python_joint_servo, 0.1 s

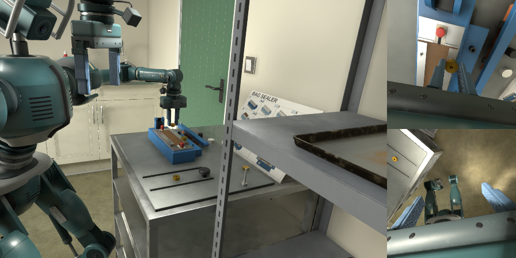R joints 152 35 -120 97 -42 97 -129, 379 -173 383, 0 0 -100, 0 -100 0, 110. L joints 86 87 -83 111 -89 93 152, 371 435 121, 0 0 -100, 79 61 0, 24. Torso joints 356. Base. Camera 681 -690 481, -18 93 -31, 98 20 5
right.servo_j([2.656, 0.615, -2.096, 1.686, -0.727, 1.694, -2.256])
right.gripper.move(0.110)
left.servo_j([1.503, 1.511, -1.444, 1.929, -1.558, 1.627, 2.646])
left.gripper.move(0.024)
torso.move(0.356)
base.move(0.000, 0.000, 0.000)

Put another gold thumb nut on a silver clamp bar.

left.servo_j([1.499, 1.508, -1.446, 1.921, -1.553, 1.623, 2.641])
left.gripper.move(0.000)
